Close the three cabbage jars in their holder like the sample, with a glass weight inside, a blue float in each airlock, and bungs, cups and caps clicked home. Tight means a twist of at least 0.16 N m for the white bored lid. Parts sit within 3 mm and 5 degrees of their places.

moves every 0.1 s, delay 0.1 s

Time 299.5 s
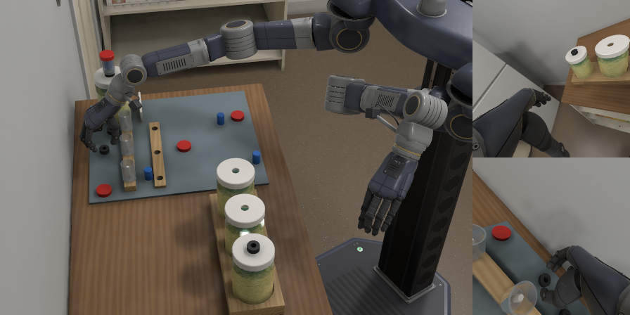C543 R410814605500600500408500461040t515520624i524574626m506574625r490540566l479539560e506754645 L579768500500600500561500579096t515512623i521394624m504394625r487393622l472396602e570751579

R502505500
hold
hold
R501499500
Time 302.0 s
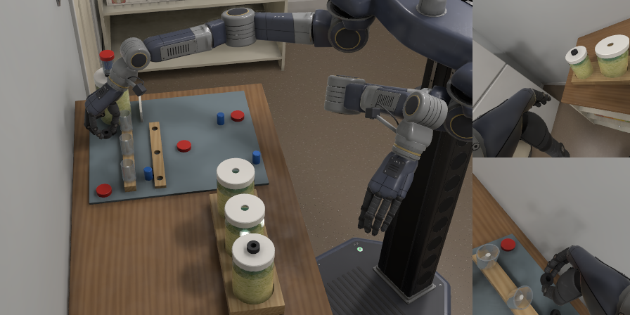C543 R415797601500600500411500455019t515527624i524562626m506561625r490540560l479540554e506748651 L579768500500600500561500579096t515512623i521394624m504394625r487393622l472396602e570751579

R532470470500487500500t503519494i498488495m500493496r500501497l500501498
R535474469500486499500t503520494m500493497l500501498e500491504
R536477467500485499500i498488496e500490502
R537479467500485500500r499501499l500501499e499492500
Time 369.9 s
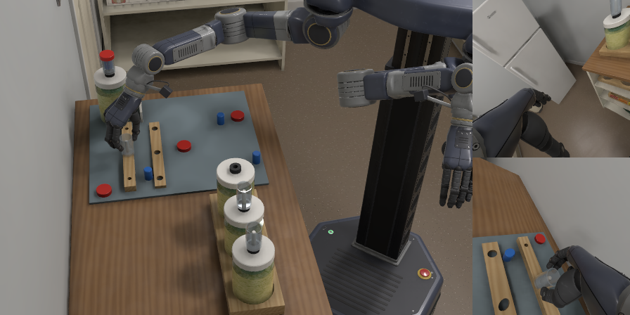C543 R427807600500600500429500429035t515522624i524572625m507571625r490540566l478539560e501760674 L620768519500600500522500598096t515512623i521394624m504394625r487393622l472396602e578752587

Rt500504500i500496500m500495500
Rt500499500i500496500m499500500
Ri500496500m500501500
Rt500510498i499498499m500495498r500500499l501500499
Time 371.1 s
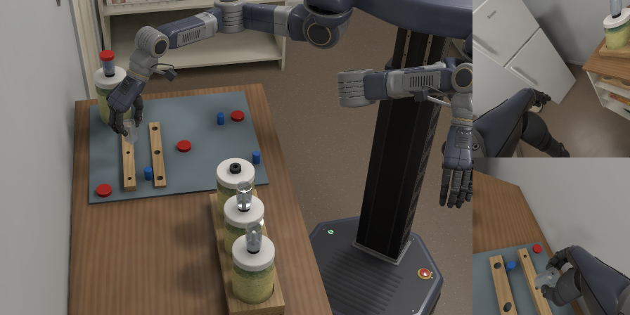C543 R433790596500600500429500429027t516525624i524568625m506567625r490540560l479539554e500753675 L620768519500600500522500598096t515512623i521394624m504394625r487393622l472396602e578752587

R539470472t501520494i499490498m500489496r500501498l500501498e495481497
R540472472t501523493i499489497m500488495
R541474471t501524492m500487495l500501499
R542476470i498489497r499501499
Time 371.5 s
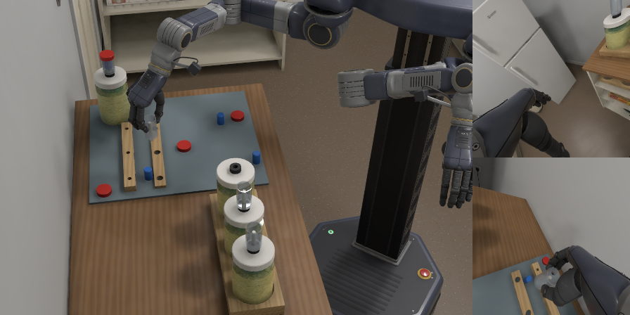C543 R450777584499600500429499429027t516526624i524567625m506567625r491540557l479540552e498745674 L620768519500600500522500598096t515512623i521394624m504394625r487393622l472396602e578752587

R542477470l500501499e490481481
R542478470e490479478
R543479470r500502499e490480474
R543480469e490481470
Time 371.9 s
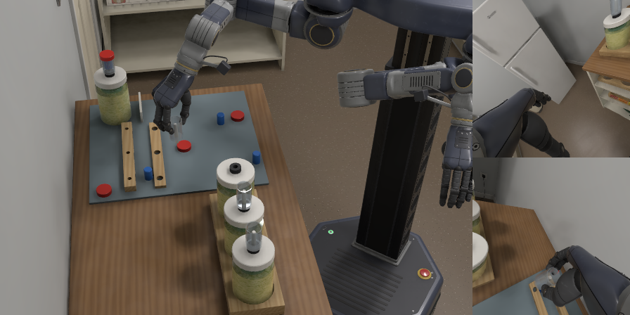C543 R468767571500600500429500429027t516526624i524568625m506567625r490541557l478541551e494737667 L620768519500600500522500598096t515512623i521394624m504394625r487393622l472396602e578752587

R543482469e491481467
R544484469e493481464
R544486469
R543489469e495495455
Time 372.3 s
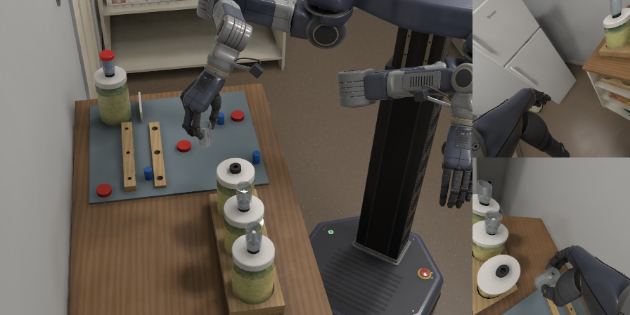C543 R486760557500600500429500429027t516526624i524568625m506567625r490543556l478541551e490729653 L620768519500600500522500598096t515512623i521394624m504394625r487393622l472396602e578752587

R538495473e496503459
R531502479e499501467
R519506488t500520494i499490497m500489496
R509507495t500516496i499492498m500491497
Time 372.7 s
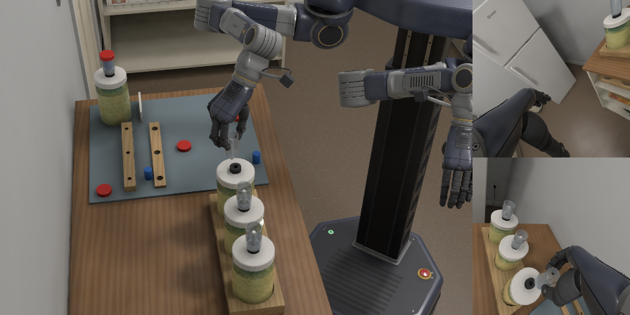C543 R501759546500600500429500429027t515526624i524568625m506567625r490543556l478541551e489727636 L620768519500600500522500598096t515512623i521394624m504394625r487393622l472396602e578752587

R504505499
R502502500i499493498
hold
hold
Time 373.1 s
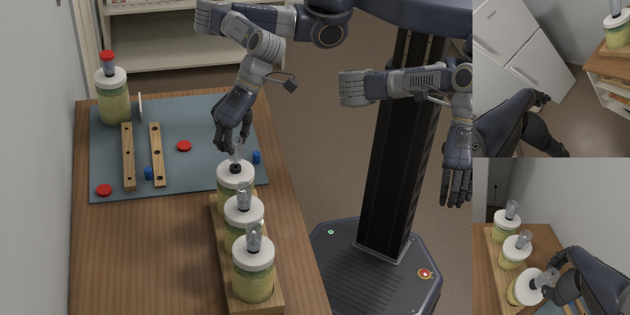C543 R502761545500600500429500429027t515525624i524567625m506567625r490543556l478541551e489728634 L620768519500600500522500598096t515512623i521394624m504394625r487393622l472396602e578752587

hold
R503503500
R503506500500500501500
R503507500
R502507500
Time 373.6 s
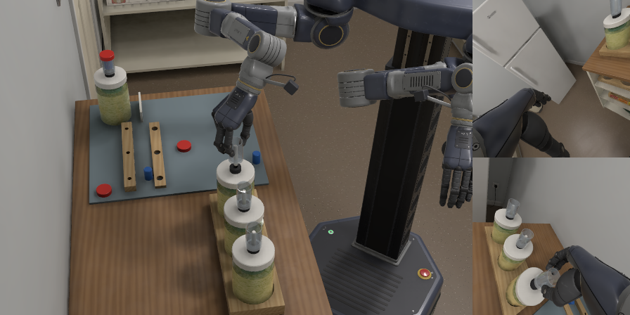C543 R502763545499600500429500429027t515525624i524567625m506567625r490543556l478541551e489729634 L620768519500600500522500598096t515512623i521394624m504394625r487393622l472396602e578752587

R502509500
R501510501
R501509501
R502508500
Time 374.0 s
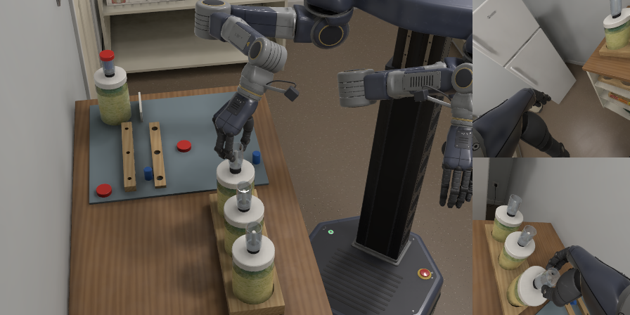C543 R502767545499600500429499429027t515525624i524567625m506567625r490543556l478541551e488731634 L620768519500600500522500598096t515512623i521394624m504394625r487393622l472396602e578752587

R502508500
R502509500t501518495i499492498e500502500
R501510501501500500500t501520494i498491498m500490496
Rt501523493i498490498m500489496
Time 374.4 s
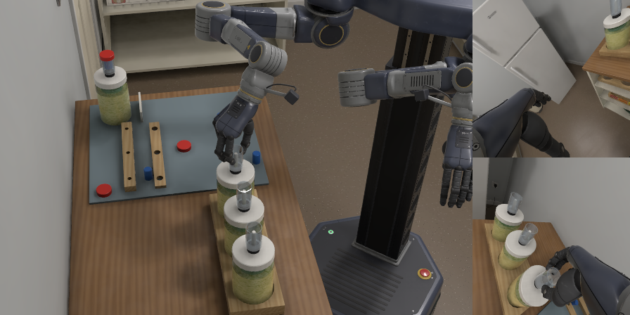C543 R503769545499600499429498429027t515525624i524567625m506567625r490543556l478541551e488732634 L620768520500600500522500598096t515512623i521394624m504394625r487393622l472396602e578752587

R501505500t502524493m500488496
R501502500
R501501500i499490497
hold
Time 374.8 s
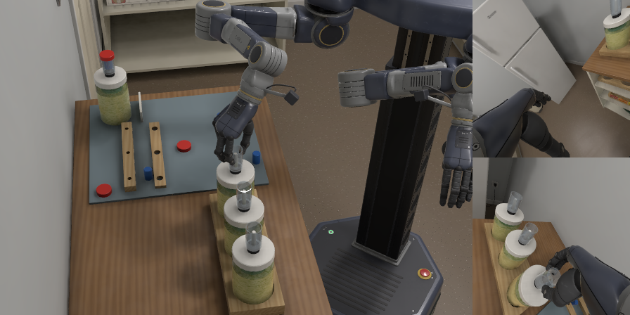C543 R502769545499600500429499429027t514525624i523567625m506567624r490543556l478541551e488732634 L620768519500600500522500598096t515512623i521394624m504394625r487393622l472396602e578752587

R502502501
hold
Rt502519495i499492498m500491497
R502501500t500506499i499497499m500497499
R502500500t500499500i500501500m500501500
Rt500498500i500502500m500502500
Rt500497500i500503500m500503500
Rt500496500i500504500m500504500
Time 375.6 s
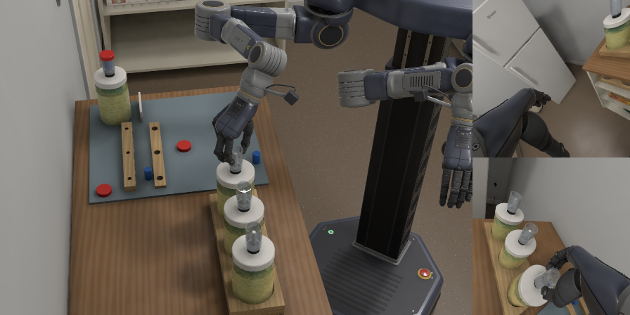C543 R502769545499600500429499429031t514523624i524569625m506569625r490543556l478541551e488732634 L620768519500600500522500598096t515512623i521394624m504394625r487393622l472396602e578752587

R501497501t500494500i500506500m500507500r500500503l500500503
R501488501t501496500r500499504l500499503
R499480502i500503500r500498507l501498506
R493478506500499500500r500499504
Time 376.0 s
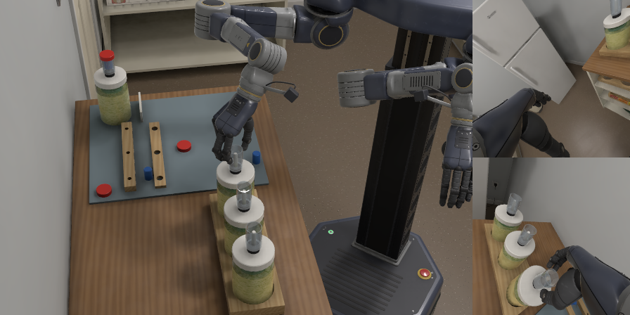C543 R502766545499600500429499429043t515517624i524575625m506576625r490542559l478541554e488731634 L620768519500600500522500598096t515512623i521394624m504394625r487393622l472396602e578752587

R484482511500498500500r500501503l500500503e500495517
R473492517500496500500r500500502l500500502e500502528
R465503522500495500500i500501500l500500502e501511533
R460514525500495500500e502522537
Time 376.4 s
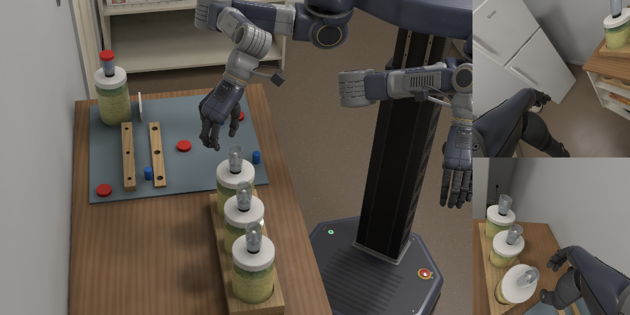C543 R493761550499600500433499426044t515517624i524575625m506576625r490541564l478540558e489729641 L620768519500600500522500598096t515512623i521394624m504394625r487393622l472396602e578752587

R459521526500495500500r500499501e505527535
R460525526500495500500e507525533
R461528525500495500500r500499501e508524527
R462530523500495500500r500500501e509526524
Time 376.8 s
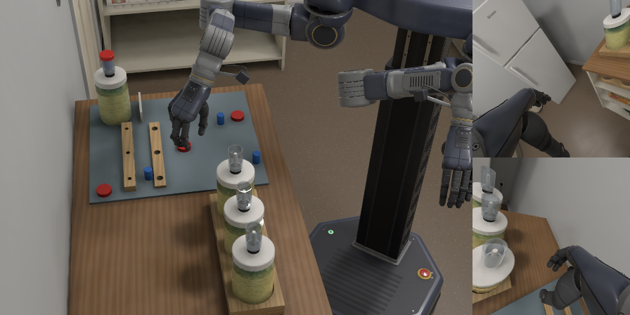C543 R474771562500600500439500421044t515517624i524576625m506576625r490540565l478539559e490740657 L620768519500600500522500598096t515512623i521394624m504394625r487393622l472396602e578752587

R463531523500495500500e509525518
R465533523500495501500e509522515
R466535522500496501500
R467536521500496500500
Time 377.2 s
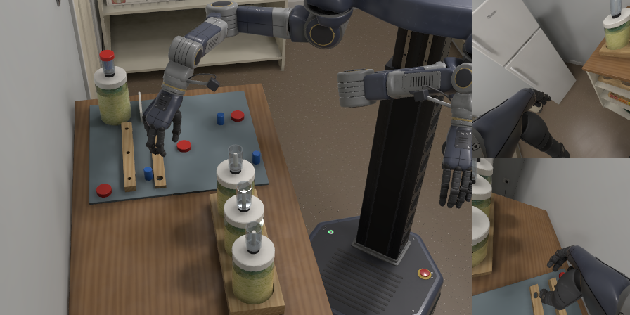C543 R458785572500600500445500417044t515517624i524576625m506576625r490540566l479539559e495750666 L620768519500600500522500598096t515512623i521394624m504394625r487393622l472396602e578752587

R470537519500496500500
R477534515500497501500
R484529511500498501500e504513500
R491521507e503508500
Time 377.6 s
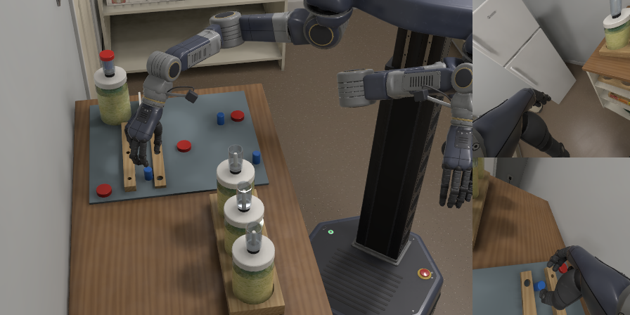C543 R445801579500600500449500414044t515517624i524576625m506576625r490540566l479539559e498760667 L620768519500600500522500598096t515512623i521394624m504394625r487393622l472396602e578752587

R497513503
R500506501
hold
hold
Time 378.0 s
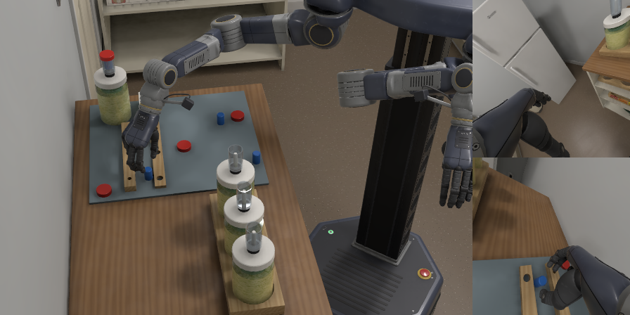C543 R443807580500600500449500414044t515517624i524576625m506576625r490540566l479539559e499763667 L620768519500600500522500598096t515512623i521394624m504394625r487393622l472396602e578752587

hold
R501499500500499500500
Rt500504500i500497500m501497500
R502503500t500505500i500496500m501496500
R502507500m500496500
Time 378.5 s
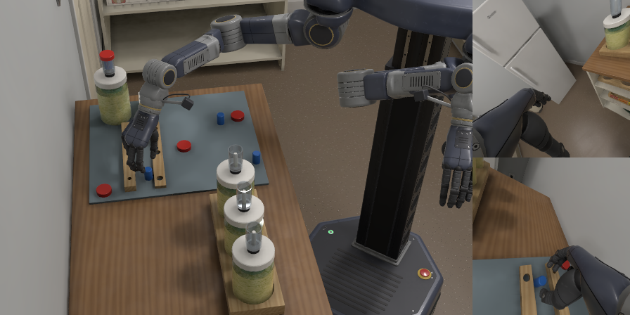C543 R443807580500600500450500413041t515519624i524575625m506575625r490540566l479539559e499763667 L620768519500600500522500598096t515512623i521394624m504394625r487393622l472396602e578752587

R501510501t500499500i500501500m500501500
R501511500t500506499i499498500m500498500r500500499
R501509500t500502500i500498500r499500500
R502506500t500507499i500497500m500497499r500500499
